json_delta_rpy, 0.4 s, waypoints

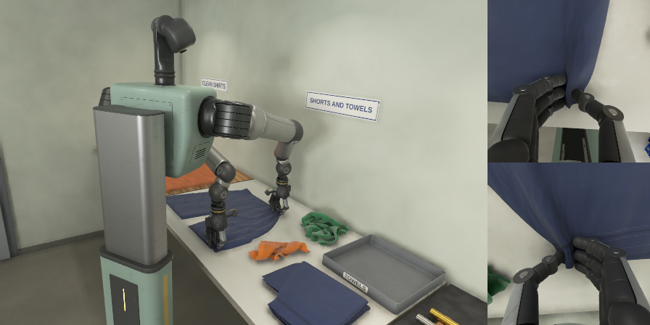R 635 -243 18, 2 2 -100, 52 86 2, 14, tips 0 -15 143, 23 16 145, 0 16 145, -23 16 146. L 211 -120 17, 2 1 -100, -53 -85 -1, 9, tips 0 13 142, 23 -14 145, 0 -14 145, -23 -13 145. Base. Camera -782 -659 722, 87 39 -30, 42 -91 5

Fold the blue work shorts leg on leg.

{"right": {"position": {"x": -0.1, "y": 0.0, "z": -3.2}, "rotation": {"roll": -0.2, "pitch": 0.0, "yaw": 0.0}, "grip": 0.09, "thumb": {"thumb_x": 0.0, "thumb_y": 1.5, "thumb_z": 0.7}, "index": {"index_x": 0.0, "index_y": 0.0, "index_z": 0.9}, "middle": {"middle_x": 0.0, "middle_y": 0.2, "middle_z": 0.9}, "ring": {"ring_x": 0.0, "ring_y": -1.4, "ring_z": 0.4}}, "left": {"position": {"x": -0.2, "y": 0.9, "z": -2.8}, "grip": 0.10, "thumb": {"thumb_x": 0.0, "thumb_y": 1.4, "thumb_z": 1.6}, "index": {"index_x": 0.0, "index_y": -0.7, "index_z": 0.5}, "middle": {"middle_x": 0.0, "middle_y": -0.5, "middle_z": 1.5}, "ring": {"ring_x": 0.0, "ring_y": -1.0, "ring_z": 1.6}}, "base": {"forward": 0.1, "left": 0.0, "turn_left": 0.0}}
